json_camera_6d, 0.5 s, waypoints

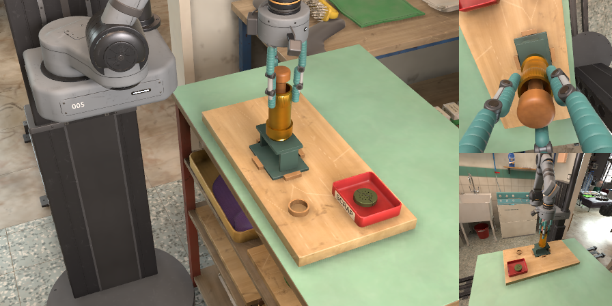R 108 -124 1377, 1 79 62, -61 50 -62, 48. Base. Camera 962, -2 -79 -62
{"arm": {"position": [0.108, -0.124, 1.377], "rotation": [0.795, 0.366, -0.484, -0.607, 0.496, -0.621], "gripper": 0.048}, "base": [0.000, 0.000, 0.000]}

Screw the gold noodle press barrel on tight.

{"arm": {"position": [0.108, -0.123, 1.377], "rotation": [0.241, 0.601, -0.762, -0.970, 0.160, -0.181], "gripper": 0.038}, "base": [0.000, 0.000, 0.000]}
